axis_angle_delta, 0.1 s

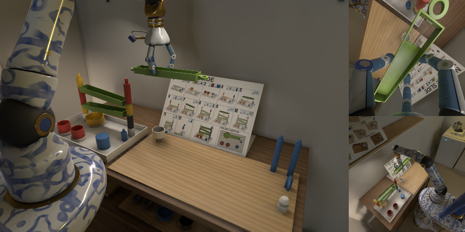R 568 -1 330, 0 -4 -100, 100 3 0, 56, tips 0 -40 147, 30 18 146, -30 17 146. Base. Camera -151 -484 554, 78 45 -44, 50 -87 0

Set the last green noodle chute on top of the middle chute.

position: -0.4 5.4 0.2; rotation: -0.76 0.48 -0.44 1.1; gripper: 4.1; thumb: 0.0 1.3 -0.3; index: -0.3 -0.8 -0.1; middle: 0.4 -0.8 -0.2
base: 0.0 0.0 0.0
